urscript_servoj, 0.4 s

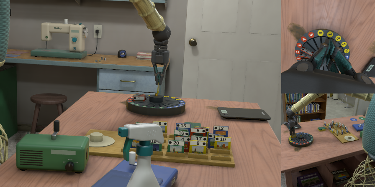R joints 104 -16 16 55 -15 -49 -29, 903 118 879, 0 0 -100, 85 -52 0, 2. Torso joints 761. Base. Camera -16 -1784 1271, 39 90 -21, 92 -39 4
servoj([1.8164, -0.2827, 0.2795, 0.9653, -0.2682, -0.8583, -0.5042])
rq_move(250)
set_torso([0.761])
set_base([0.000, 0.000, 0.0000])

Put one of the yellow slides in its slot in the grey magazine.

servoj([1.7970, -0.2871, 0.2747, 0.9476, -0.2702, -0.8562, -0.5034])
rq_move(255)
set_base([0.000, 0.000, -0.0005])
